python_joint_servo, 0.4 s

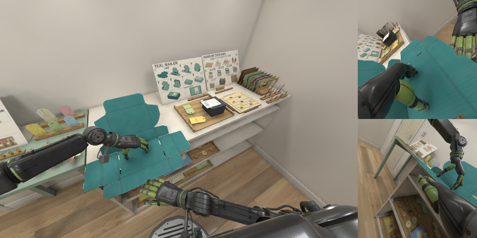R joints 0 34 -60 121 4 -32 14, 261 36 765, 21 33 -92, 50 77 39, 28, tips 56 104 75, 27 143 97, 4 150 106, -17 142 102, -40 123 85. L joints 69 48 -86 98 95 -47 -37, 459 122 857, 2 -1 -100, -22 98 -2, 84, tips 15 3 125, 21 -97 125, 4 -95 126, -12 -98 121, -27 -98 106. Torso joints 430. Base. Camera 99 -17 1404, 71 -16 -68, -22 -98 0
right.servo_j([0.005, 0.588, -1.047, 2.118, 0.075, -0.558, 0.249])
right.gripper.move(0.028)
right.move_thumb(0.056, 0.104, 0.075)
right.move_index(0.027, 0.143, 0.097)
right.move_middle(0.004, 0.150, 0.106)
right.move_ring(-0.017, 0.142, 0.102)
right.move_little(-0.040, 0.123, 0.085)
left.servo_j([1.199, 0.832, -1.508, 1.705, 1.664, -0.818, -0.639])
left.gripper.move(0.084)
left.move_thumb(0.015, 0.003, 0.125)
left.move_index(0.021, -0.097, 0.125)
left.move_middle(0.004, -0.095, 0.126)
left.move_ring(-0.012, -0.098, 0.121)
left.move_little(-0.027, -0.098, 0.106)
torso.move(0.430)
base.move(0.000, 0.000, 0.000)

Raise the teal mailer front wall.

right.servo_j([0.045, 0.575, -1.044, 2.199, 0.106, -0.668, 0.252])
right.gripper.move(0.027)
right.move_middle(0.004, 0.153, 0.102)
right.move_ring(-0.018, 0.145, 0.098)
left.servo_j([1.189, 0.824, -1.518, 1.690, 1.659, -0.820, -0.643])
left.gripper.move(0.088)
left.move_thumb(0.015, 0.003, 0.124)
left.move_middle(0.003, -0.104, 0.126)
